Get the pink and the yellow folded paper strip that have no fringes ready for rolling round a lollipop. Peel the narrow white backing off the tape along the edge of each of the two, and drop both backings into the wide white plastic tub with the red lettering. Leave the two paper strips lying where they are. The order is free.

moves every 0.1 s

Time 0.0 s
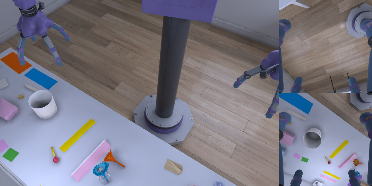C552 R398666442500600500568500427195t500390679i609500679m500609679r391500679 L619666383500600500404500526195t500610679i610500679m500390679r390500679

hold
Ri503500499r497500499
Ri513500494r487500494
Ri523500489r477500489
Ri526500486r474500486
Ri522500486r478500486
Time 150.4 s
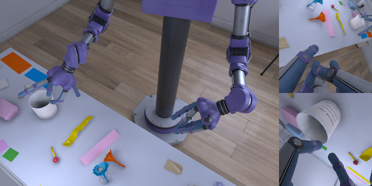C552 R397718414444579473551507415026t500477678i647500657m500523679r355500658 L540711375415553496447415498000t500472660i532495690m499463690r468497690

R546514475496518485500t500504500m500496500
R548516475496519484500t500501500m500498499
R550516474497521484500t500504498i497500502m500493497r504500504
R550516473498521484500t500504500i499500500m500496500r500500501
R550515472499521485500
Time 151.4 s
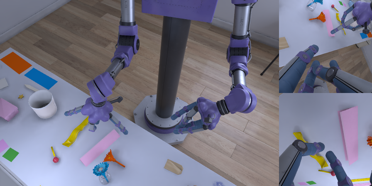C552 R451735386482598498472493404012t500483678i647500657m500515678r357500660 L540711375415553496447415498000t500472660i532495690m499463690r468497690

R540513478503519490500r496500496
R529510485502514493500
R516505492500508495500r497500497
R506502496
hold
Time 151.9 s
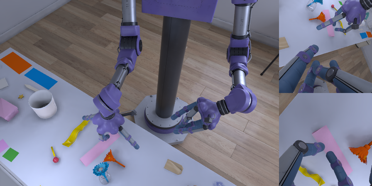C552 R465740378493600504451500413012t500484679i646500657m500516679r358500661 L540711375415553496447415498000t500472660i532495690m499463690r468497690

Rr497500497
hold
R500506500r497500497
R501516500r497500497
R500522500r497500497
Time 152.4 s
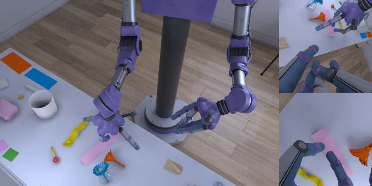C552 R465743378493600504451500413012t500484679i646500657m500516679r360500663 L540711375415553496447415498000t500472660i532495690m499463690r468497690

R499520500r497500497
R499515500r497500497
R500511501
R500507501500500500500r495500496
Rr494500495
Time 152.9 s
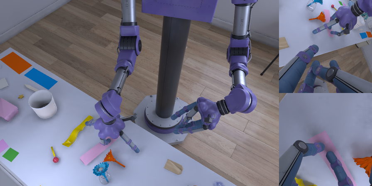C552 R465750378493600504451500413012t500484679i646500657m500516679r363500665 L540711375415553496447415498000t500472660i532495690m499463690r468497690

R497501497
R494501492500499500500r495500496
R490501486500497500500r495500496
R487501481500496501500r495500496
R485501479500496501500r497500497
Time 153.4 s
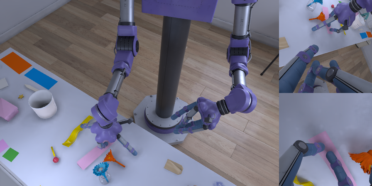C552 R461750373493600504454501411012t500484679i646500657m500516679r356500660 L540711375415553496447415498000t500472660i532495690m499463690r468497690

R485501479500496500500
R487501482499497500500
R491501486499497500500m501500501
R495497491
R497492496
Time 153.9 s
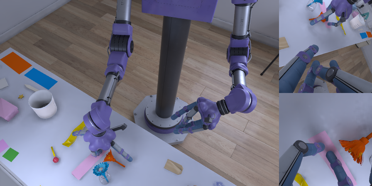C552 R455750365493600504460501409011t500484679i646500657m500515679r354500658 L540711375415553496447415498000t500472660i532495690m499463690r468497690

R499485499
R500480500
R501479500m499500500
R500481500
R500487500
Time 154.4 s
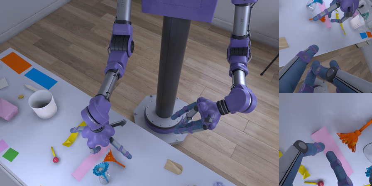C552 R455740364493600503460500409012t500484679i646500657m500516679r354500658 L540711375415553496447415498000t500472660i532495690m499463690r468497690

hold
hold
R499500502
R492499512
R484499524499501499500
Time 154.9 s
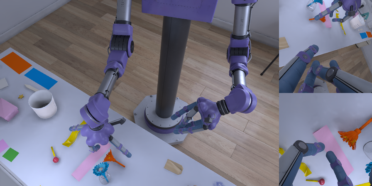C552 R454739366493600504459500409012t500484679i646500657m500516679r354500658 L540711375415553496447415498000t500472660i532495690m499463690r468497690

R475500537499502497500
R471500544499502496500
R470501545499501496500
R471502544499501496500
R472504541499502497500
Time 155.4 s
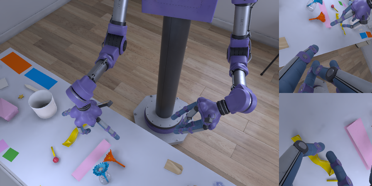C552 R440739388498600500457499410012t500484679i646500657m500516679r354500658 L540711375415553496447415498000t500472660i532495690m499463690r468497690

R474506539500502497500
R479506532500501497500
R484504524500501498500
R491502513
hold
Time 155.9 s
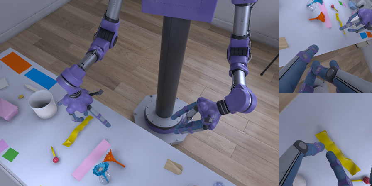C552 R430741403502600499455500411012t500484679i646500657m500516679r354500658 L540711375415553496447415498000t500472660i532495690m499463690r468497690

hold
hold
R500509500
R500518500
R500520500
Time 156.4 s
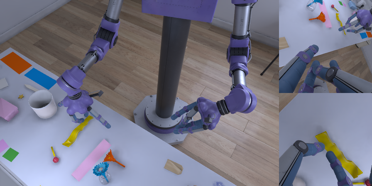C552 R430745403502600499455500411012t500484679i646500657m500516679r354500658 L540711375415553496447415498000t500472660i532495690m499463690r468497690

R500516500
R500512500
R500508500
R500504500
R500502500m501501500
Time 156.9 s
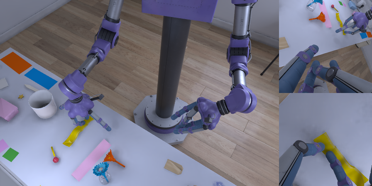C552 R430750403502600499455500411011t500484679i646500657m499515679r354500658 L540711375415553496447415498000t500472660i532495690m499463690r468497690

R501502498500501499500m501501500
R502502496500503499500
R503501494500504500500
R504501493500505500500
R504501492500505500500
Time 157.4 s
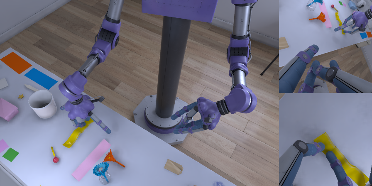C552 R431750401503600499450500413011t500484679i646500657m500515678r354500658 L540711375415553496447415498000t500472660i532495690m499463690r468497690

R503501493500505500500m501502501
R503501494500504500500
R502500495500503500500
R501496497
R501491499
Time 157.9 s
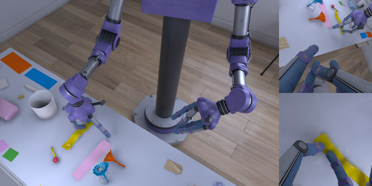C552 R432750398503600499445501417012t500484679i646500657m501516679r354500658 L540711375415553496447415498000t500472660i532495690m499463690r468497690

R500485500m500501500
R500481500m499500500
R500481499m499499500
R500484499
R500491500
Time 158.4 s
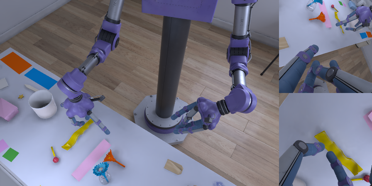C552 R432741398502600499445500417012t500484679i646500657m500516679r354500658 L540711375415553496447415498000t500472660i532495690m499463690r468497690

hold
hold
hold
R500486500t500491500m500509500
R500472500499501501500t500495500m500506500
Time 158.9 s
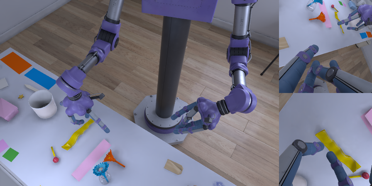C552 R432736398502600499445500417019t500480679i646500657m500519679r354500658 L540711375415553496447415498000t500472660i532495690m499463690r468497690

R499464503493502504500t500485500m500516500
R499463507486502506500t500496500m500505500
R499465511479503509500t500486500m500514500
R500468513475503511500t500495500m500504500
R500469514472503512500t500486500m500515500
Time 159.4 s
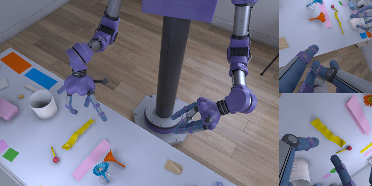C552 R431717401486593466443464426047t500466679i646500657m500533679r354500658 L540711375415553496447415498000t500472660i532495690m499463690r468497690

R500469513471504512500t500492500m500508500
R500470512471503512500t500488500m500514500
R500471512472503511500t500481500m500521500
R500475510476502509500t500478500m500523500
R500481507482501507500
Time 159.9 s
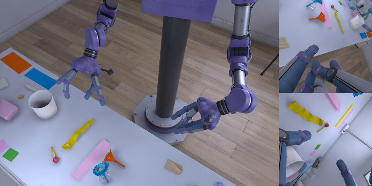C552 R431701406467564430450426455100t500439679i646500657m500559679r354500658 L540711375415553496447415498000t500472660i532495690m499463690r468497690

R500489504489500505500
R499496502495500502500
hold
Rm500501500
R500501500
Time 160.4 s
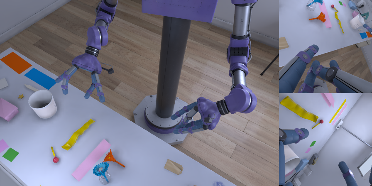C552 R431699407465558426453421461109t500435679i646500657m500564679r354500658 L540711375415553496447415498000t500472660i532495690m499463690r468497690

hold
hold
hold
hold
hold
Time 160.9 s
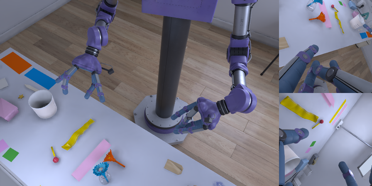C552 R431700407465558426453421461109t500435679i646500657m500565679r354500658 L540711375415553496447415498000t500472660i532495690m499463690r468497690

hold
hold
hold
hold
hold
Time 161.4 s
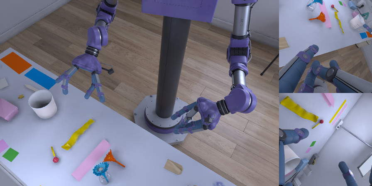C552 R431700407465558426453421461109t500435679i646500657m500565679r354500658 L540711375415553496447415498000t500472660i532495690m499463690r468497690

done
